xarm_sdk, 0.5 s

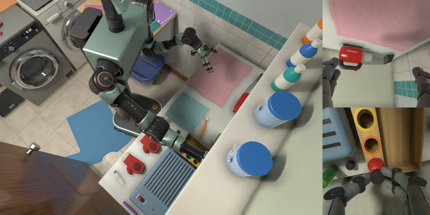R 694 -394 953, 15 -2 -99, 47 88 5, 15, tips 0 -16 145, 12 16 146, -12 16 146. L 520 240 1062, 76 0 -64, -1 100 0, 126, tips 0 75 145, 12 -74 147, -12 -74 147. Base. Camera 444 -526 2033, -12 35 -93, 94 33 0
right.set_servo_cartesian([694.5, -394.5, 952.7, 177.1, 8.3, 151.4])
right.set_gripper_position(103)
right.move_thumb(0.0, -16.2, 145.1)
right.move_index(11.5, 15.8, 146.2)
right.move_middle(-11.5, 16.3, 146.3)
left.set_servo_cartesian([519.8, 239.8, 1061.5, -179.9, 49.9, -179.6])
left.set_gripper_position(850)
left.move_thumb(0.0, 75.1, 145.5)
left.move_index(11.5, -74.1, 146.5)
left.move_middle(-11.5, -74.1, 146.5)
base.move(0.0, 0.0, 0.0)

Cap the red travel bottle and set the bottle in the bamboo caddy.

right.set_servo_cartesian([694.5, -394.6, 951.9, 177.1, 8.2, 151.4])
right.set_gripper_position(283)
right.move_thumb(0.0, -30.9, 145.2)
right.move_index(11.5, 30.3, 146.3)
right.move_middle(-11.5, 30.8, 146.3)
left.set_servo_cartesian([519.8, 239.8, 1061.6, -180.0, 49.9, -179.7])
base.move(-0.1, 0.0, 0.0)
